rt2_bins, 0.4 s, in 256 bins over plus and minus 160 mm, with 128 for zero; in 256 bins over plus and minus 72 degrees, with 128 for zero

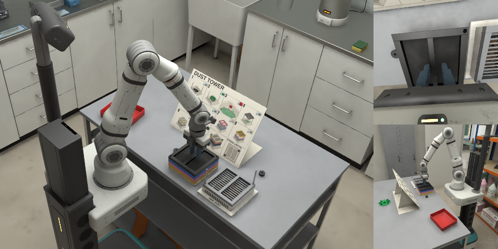R 381 -157 945, 0 0 -100, 2 -100 0, 26. Base. Camera -685 -1038 2283, 57 50 -65, 70 -72 6

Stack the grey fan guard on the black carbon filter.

0 129 67 135 128 128 128 194 128 128 128
